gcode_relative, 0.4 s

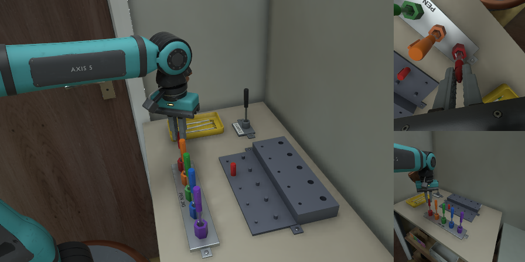R 423 115 130, -1 0 -100, -83 56 1, 11. Camera 363 -569 597, 13 82 -56, 97 -21 -8

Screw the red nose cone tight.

G91 G1 X0.3 Y-0.4 Z-0.2 A0.0 B0.2 C-45.5 S8.0
